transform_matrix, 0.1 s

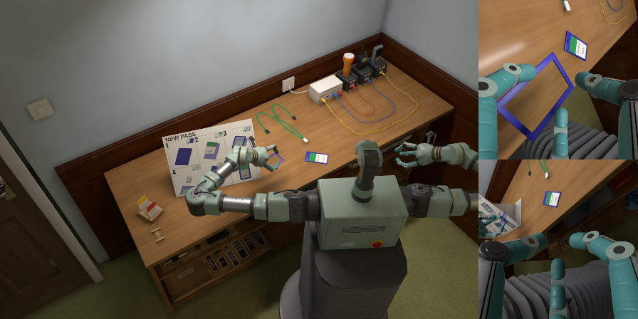R 364 -269 221, 52 66 -54, -34 -42 -84, 30, tips 0 -23 146, 20 12 146, -20 11 146. L 450 268 150, 48 -61 -63, 37 -51 77, 55, tips 0 30 145, 36 -16 147, -35 -16 147. Base. Camera -806 352 1569, 66 4 -75, -2 -100 -7
right matrix: 0.785 -0.339 0.518 0.364 -0.620 -0.424 0.660 -0.269 -0.004 -0.840 -0.543 0.221; gripper: 0.030; thumb: 0.000 -0.023 0.146; index: 0.020 0.012 0.146; middle: -0.020 0.011 0.146
left matrix: 0.796 0.371 0.478 0.450 0.605 -0.514 -0.608 0.268 0.020 0.773 -0.634 0.150; gripper: 0.055; thumb: 0.000 0.030 0.145; index: 0.036 -0.016 0.147; middle: -0.035 -0.016 0.147
base: 0.000 0.000 0.000

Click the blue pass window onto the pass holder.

right matrix: 0.785 -0.339 0.518 0.364 -0.620 -0.426 0.659 -0.268 -0.003 -0.839 -0.545 0.221; thumb: 0.000 -0.023 0.147
left matrix: 0.796 0.370 0.479 0.450 0.605 -0.513 -0.609 0.269 0.020 0.774 -0.632 0.150; gripper: 0.041; index: 0.023 -0.013 0.144; middle: -0.022 -0.013 0.144
base: 0.000 -0.003 -0.021
